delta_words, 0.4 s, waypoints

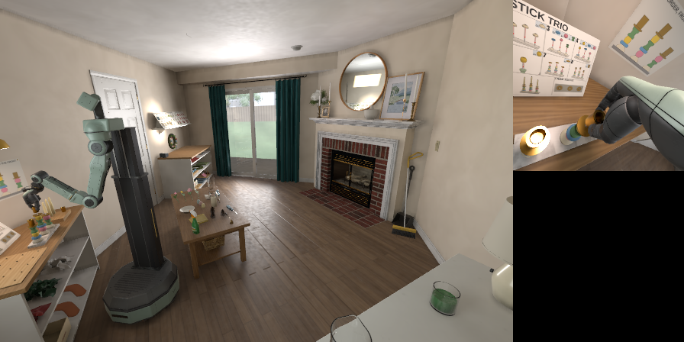R -1607 620 1385, 0 100 0, -97 0 24, 13, tips 20 33 149, 21 78 150, 8 54 75, -14 52 67. Base. Camera 853, -1 29 96, 100 4 0

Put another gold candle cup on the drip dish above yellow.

R right 1 down 9 tipaway 1 close 13t502515496i502486496m500500500r500500500 B500500500
